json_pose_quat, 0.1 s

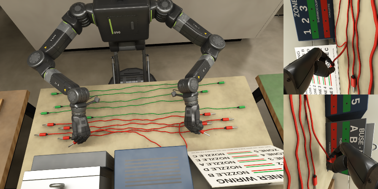R 658 -241 61, 37 -55 -75, 83 56 0, 3, tips 15 34 124, 16 59 126, 6 45 62, -10 43 56, -22 42 51. L 650 337 68, 43 62 -66, -82 57 0, 2, tips 14 -36 125, 15 -61 126, 7 -45 62, -10 -43 55, -22 -42 50. Base. Camera 881 63 887, -47 1 -88, 6 100 -2
{"right": {"position": [0.658, -0.241, 0.061], "rotation": [0.314, 0.440, 0.825, -0.167], "gripper": 0.003, "thumb": [0.015, 0.034, 0.124], "index": [0.016, 0.059, 0.126], "middle": [0.006, 0.045, 0.062], "ring": [-0.010, 0.043, 0.056], "little": [-0.022, 0.042, 0.051]}, "left": {"position": [0.650, 0.337, 0.068], "rotation": [0.368, -0.424, 0.805, 0.193], "gripper": 0.002, "thumb": [0.014, -0.036, 0.125], "index": [0.015, -0.061, 0.126], "middle": [0.007, -0.045, 0.062], "ring": [-0.010, -0.043, 0.055], "little": [-0.022, -0.042, 0.050]}, "base": [0.000, 0.000, 0.000]}

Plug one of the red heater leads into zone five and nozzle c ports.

{"right": {"position": [0.651, -0.238, 0.065], "rotation": [0.320, 0.385, 0.853, -0.145], "gripper": 0.000, "thumb": [0.017, 0.050, 0.119], "index": [0.019, 0.041, 0.120], "ring": [-0.011, 0.043, 0.056], "little": [-0.021, 0.041, 0.051]}, "left": {"position": [0.645, 0.282, 0.068], "rotation": [0.380, -0.367, 0.833, 0.166], "gripper": 0.000, "thumb": [0.018, -0.054, 0.118], "index": [0.019, -0.042, 0.120], "middle": [0.007, -0.045, 0.063], "ring": [-0.011, -0.044, 0.055], "little": [-0.021, -0.042, 0.051]}}
